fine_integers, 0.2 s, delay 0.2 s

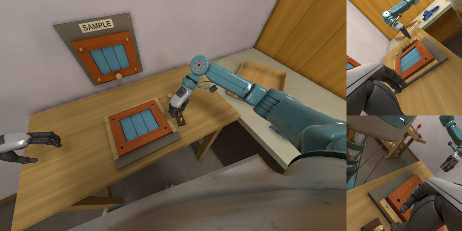R 425 -151 939, -2 7 -100, -34 94 7, 12, tips 15 27 125, 15 66 125, 6 43 74. L 392 339 989, 5 -14 -99, -35 92 -15, 66, tips 15 -6 125, 21 -87 125, 4 -87 125. Base. Camera 118 -24 1403, 54 -19 -82, -33 -94 0
42534,-15053,93886,5494,-30873,-1076,1235,1538,2724,12458,1510,6576,12505,585,4342,7418,39204,33938,98883,-5653,30567,-2239,6577,1495,-635,12457,2091,-8721,12538,398,-8703,12541,0,0,0

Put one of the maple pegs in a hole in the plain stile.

42591,-15042,93852,5492,-30865,-1091,1232,1540,2745,12456,1476,6604,12502,575,4345,7412,39268,33942,98845,-5651,30584,-2226,6532,1491,-663,12458,2085,-8778,12514,329,-8694,12569,6548,-7230,1094
